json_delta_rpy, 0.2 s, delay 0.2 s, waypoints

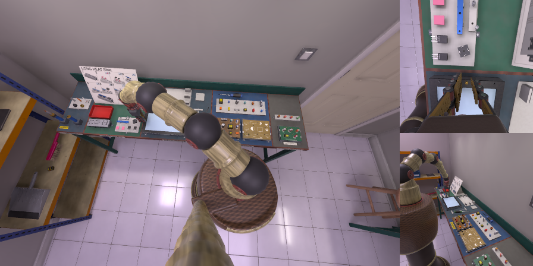R 630 446 40, 0 0 -100, 97 -26 0, 23. Base. Camera 34 184 1053, 34 -10 -93, -27 -96 1

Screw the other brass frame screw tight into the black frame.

{"arm": {"position": {"x": -6.9, "y": -2.2, "z": 0.0}, "rotation": {"roll": -0.1, "pitch": -0.3, "yaw": 54.3}}, "base": {"forward": -0.3, "left": -0.7, "turn_left": 0.0}}
